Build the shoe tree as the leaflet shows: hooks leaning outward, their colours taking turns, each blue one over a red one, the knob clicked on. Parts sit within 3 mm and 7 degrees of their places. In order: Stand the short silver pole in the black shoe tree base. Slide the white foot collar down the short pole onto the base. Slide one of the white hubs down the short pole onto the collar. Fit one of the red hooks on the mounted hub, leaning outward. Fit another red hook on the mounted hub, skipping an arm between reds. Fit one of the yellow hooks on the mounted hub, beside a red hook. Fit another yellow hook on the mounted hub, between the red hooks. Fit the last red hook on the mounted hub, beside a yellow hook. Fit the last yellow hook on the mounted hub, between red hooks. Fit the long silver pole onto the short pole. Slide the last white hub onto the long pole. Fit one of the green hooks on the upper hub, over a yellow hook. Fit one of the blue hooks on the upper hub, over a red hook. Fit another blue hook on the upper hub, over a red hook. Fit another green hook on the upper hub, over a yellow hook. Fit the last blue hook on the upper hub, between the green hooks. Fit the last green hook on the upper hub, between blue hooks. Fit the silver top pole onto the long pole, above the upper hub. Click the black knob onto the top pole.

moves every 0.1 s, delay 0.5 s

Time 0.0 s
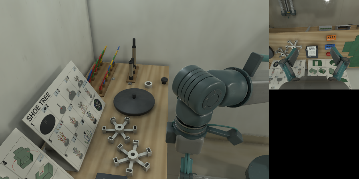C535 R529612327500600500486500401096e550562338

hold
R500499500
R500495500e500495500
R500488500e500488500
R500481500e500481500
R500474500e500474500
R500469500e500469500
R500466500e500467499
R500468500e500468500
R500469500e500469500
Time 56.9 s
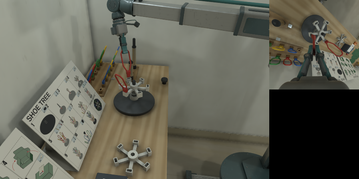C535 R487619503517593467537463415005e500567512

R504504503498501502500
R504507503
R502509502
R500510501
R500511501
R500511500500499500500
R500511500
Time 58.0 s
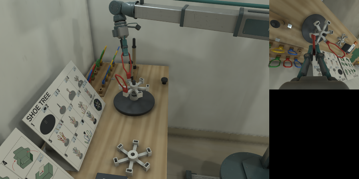C535 R488624504515593466537463415005e502571513

hold
hold
R500500500500500500518
hold
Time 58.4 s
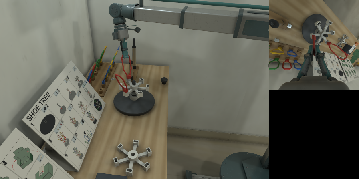C535 R488626504515593466538463415005e502573513

hold
hold
hold
hold
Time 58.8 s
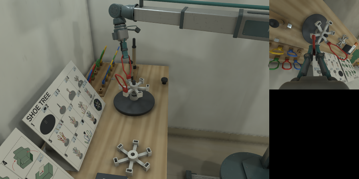C535 R488626504515593466538462415006e502573513

R500499500
R500498500
R499495501
R498490503
R497485506
R497481507
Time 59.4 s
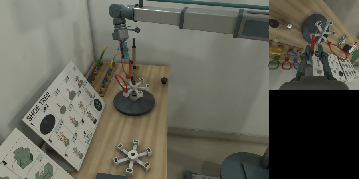C535 R487626504515593466538463415024e502573513

R496480510501501500500
R493483517502505500500
R489487528504512499500
R484493541507522499500
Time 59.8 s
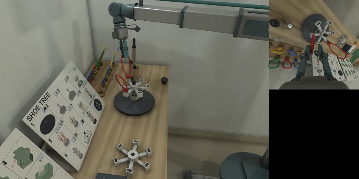C535 R487624504515593466538463415024e501571514

R481498551509530499500
R479501556510537499500
R480502556510541500500
R480503553509543501500
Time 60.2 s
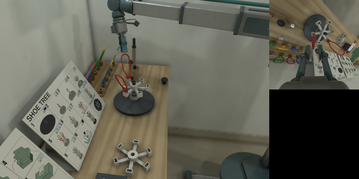C535 R485618510514593467534464413024e500565518

R481503550508543502500
R482503547506543503500
R483504545505542503500
R484508543503542504500
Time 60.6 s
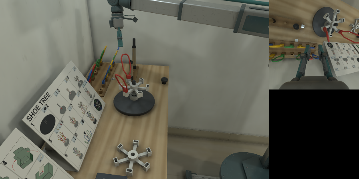C535 R479617527504596473498473404024e498563530

R483513541502542505500
R483518541501543506500
R482521542500543507500
R481523543498543509500
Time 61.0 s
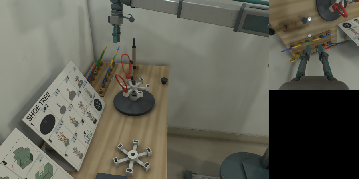C535 R472619544489598483448480417024e499563540

R480525545497543510500
R479528548495543511500
R478529549495541511500
R479529545495534510500
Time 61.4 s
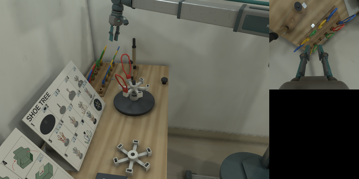C535 R466624558477597493417476450024e500568548

R482527538496525508500
R486522525497515505500
R490516512
R495510503
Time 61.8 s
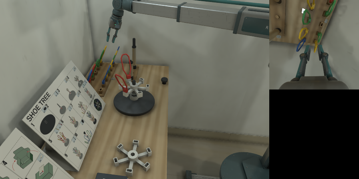C535 R460632572466594501407466490024e500578557

hold
hold
hold
R499503500
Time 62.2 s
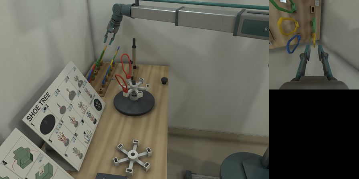C535 R455640582460591505409460512024e498586564

R497507500500501500500
R495511500
R493514500
R493516501
R493517501
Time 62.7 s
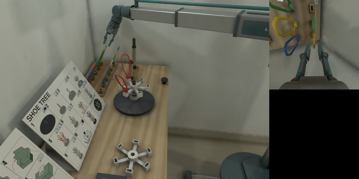C535 R455641582460591505410459513024e498587564

R494514501
R496510501
hold
R499502500
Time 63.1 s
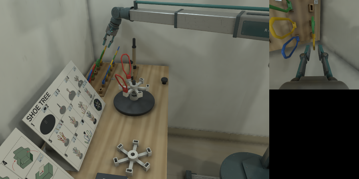C535 R453645582460591506410459513024e496591564

hold
R500500500500500500476
hold
hold
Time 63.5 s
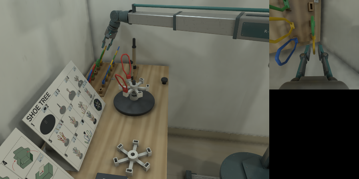C535 R451649582460591506410459513024e494595565

R500500500
hold
hold
hold
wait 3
